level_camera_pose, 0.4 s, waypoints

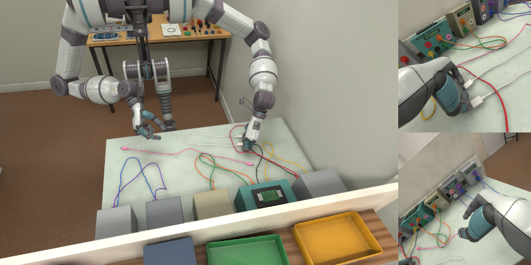R -149 813 687, 84 47 -26, -38 18 -91, 16, tips 21 33 153, 23 83 155, 8 55 93. L 272 944 728, -15 99 3, 13 -1 99, 14, tips 24 -34 133, 26 -82 135, 9 -54 92. Base. Camera 943, 3 76 65, 100 -4 0
R463703422584547474462518409016t500500500i500500500m500500500 L568736432485599503513499599014t500500500i500500500m500500500 B500500500

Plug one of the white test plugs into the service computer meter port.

Ri499500500 L565736432485599503513499599014i499500500
